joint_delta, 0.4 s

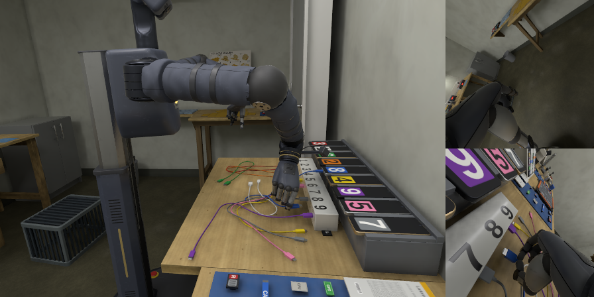R joints 87 33 -122 94 -94 95 -17, 441 -266 21, -19 5 -98, -25 -97 0, 0, tips 17 39 107, 19 52 108, 6 45 62, -10 43 56, -22 41 51. L joints 111 62 -130 111 -95 105 -28, 389 413 144, -18 -7 -98, 34 -94 0, 71, tips 15 12 123, 15 -104 124, 6 -43 74, -10 -40 67, -21 -39 60. Torso joints 710. Base. Camera 207 -1006 432, 7 96 -28, 99 -9 -5

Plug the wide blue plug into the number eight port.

R492486518417547521478501t502514492i503487491m500499500r500500500l500500501 L500500500500500500500501t500500500i500498500m500500500r500500501l500500500 B500500500
